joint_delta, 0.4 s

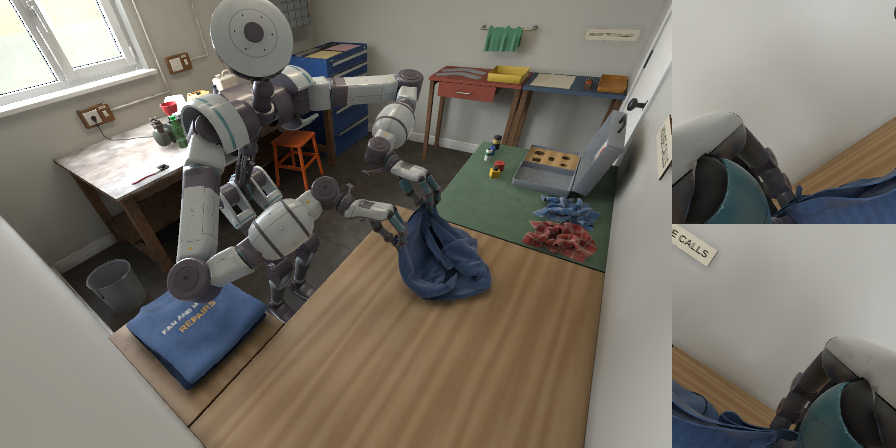R joints 72 45 -52 130 1 -73 63, 731 -109 164, 57 5 -82, 82 7 57, 2, tips 22 49 151, 30 71 154, 6 71 153. L joints 117 51 -104 130 4 -72 97, 728 97 164, 56 -7 -83, -82 8 -56, 5, tips 22 -48 151, 30 -72 153, 6 -74 154. Torso joints 397. Base. Camera 1037 -730 797, -51 59 -63, 80 60 -8

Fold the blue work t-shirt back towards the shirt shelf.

R407527475558362513555498t501507498i500494498m500499500 L432510461559360434545496t501492497i500505498m500503499 B500500500
